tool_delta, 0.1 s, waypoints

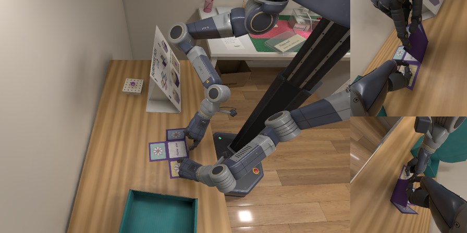R 101 689 389, -33 90 29, -22 23 -95, 0, tips 32 78 94, 28 111 121, 5 41 64, -10 38 59, -22 38 55. L 95 781 248, -2 100 1, 80 2 -60, 0, tips 33 -78 95, 29 -111 121, 5 -41 64, -10 -38 59, -22 -38 54. Base. Camera 788, 4 82 57, 100 -5 0

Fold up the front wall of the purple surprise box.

R487509507500500497500t501500500i500499501m500500500r500499501l500500500 L502504505498500501500t500500500i501509503m500500501r500501501l500500500 B500500500
